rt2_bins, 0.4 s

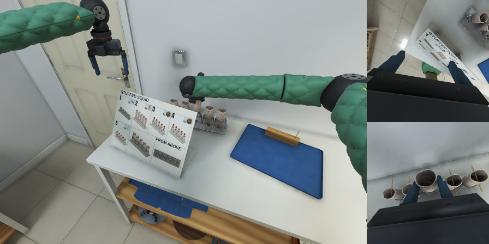R 914 -74 180, 68 -24 -69, -34 -94 0, 44. L 806 300 374, 0 0 -100, 0 -100 0, 110. Base. Camera 152 3 639, 77 0 -63, 0 -100 0

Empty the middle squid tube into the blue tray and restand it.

0 128 128 171 128 128 128 172 128 128 128 128 128 128 0 128 128 128
